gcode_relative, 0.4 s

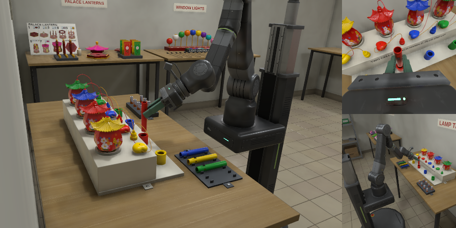R 594 132 127, 76 -27 -59, -34 -94 0, 18. Base. Camera 977 972 460, -46 -82 -34, -88 48 5

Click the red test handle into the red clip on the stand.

G91 G1 X-0.3 Y-0.5 Z-4.4 A-0.1 B-0.1 C0.1 S0.3
